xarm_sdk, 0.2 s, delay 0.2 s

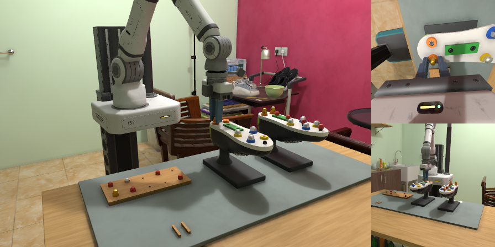R 521 125 183, -1 0 -100, 100 -8 -1, 23. Base. Camera 1236 -423 445, -82 49 -30, 52 85 -2
arm.set_servo_cartesian([521.0, 125.2, 183.4, -179.4, -0.2, 85.6])
arm.set_gripper_position(176)
base.move(0.0, 0.0, 0.0)

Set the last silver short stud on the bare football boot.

arm.set_servo_cartesian([520.8, 124.4, 193.1, -179.4, -0.2, 86.1])
